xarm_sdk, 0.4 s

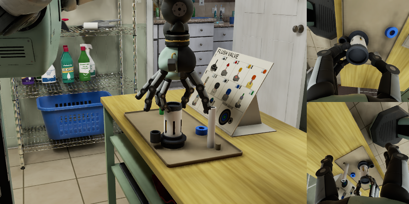R 441 -167 210, 1 0 -100, -97 26 -1, 126, tips 0 -75 145, 23 74 146, 0 74 147, -23 103 129. L 472 40 142, -2 0 -100, 97 25 -2, 53, tips 0 35 144, 23 -26 146, 0 -36 147, -23 -26 146. Base. Camera 269 -998 469, 13 95 -29, 99 -13 -1
right.set_servo_cartesian([441.3, -167.1, 209.9, -179.4, 0.1, -105.1])
right.set_gripper_position(850)
right.move_thumb(0.0, -75.4, 145.0)
right.move_index(23.0, 73.8, 146.5)
right.move_middle(0.0, 74.4, 146.8)
right.move_ring(-23.0, 102.5, 129.1)
left.set_servo_cartesian([472.5, 39.7, 142.1, -178.7, 0.0, 104.4])
left.set_gripper_position(354)
left.move_thumb(0.0, 34.5, 143.9)
left.move_index(23.0, -26.2, 146.1)
left.move_middle(0.0, -35.7, 146.6)
left.move_ring(-23.0, -26.5, 146.1)
base.move(0.0, 0.0, 0.0)

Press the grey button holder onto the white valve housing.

right.set_servo_cartesian([441.4, -167.0, 209.7, -179.4, 0.0, -105.0])
right.move_thumb(0.0, -75.5, 145.3)
right.move_index(23.0, 74.0, 146.1)
right.move_middle(0.0, 74.3, 146.9)
right.move_ring(-23.0, 103.1, 129.1)
left.set_servo_cartesian([474.9, 41.3, 155.4, -178.7, -0.1, 105.3])
left.set_gripper_position(428)
left.move_thumb(0.0, 42.1, 143.8)
left.move_index(23.0, -36.1, 146.2)
left.move_middle(0.0, -43.6, 146.5)
left.move_ring(-23.0, -37.5, 146.1)
base.move(-0.1, 0.0, 0.0)
